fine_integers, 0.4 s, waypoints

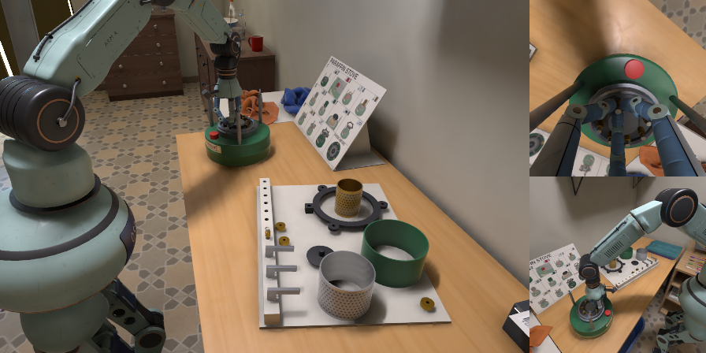R 411 429 135, -1 -4 -100, -4 100 -3, 7, tips 0 -11 145, 11 6 146, -10 5 146. Base. Camera 228 -729 644, 21 82 -53, 97 -26 -1
41113,42905,13539,571,-31265,550,677,0,-1115,14546,1054,603,14550,-951,525,14599,0,0,0

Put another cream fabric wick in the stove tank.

41115,42906,12939,568,-31280,533,0,0,-115,14046,-246,-197,13750,349,-174,13800,-48,10,2
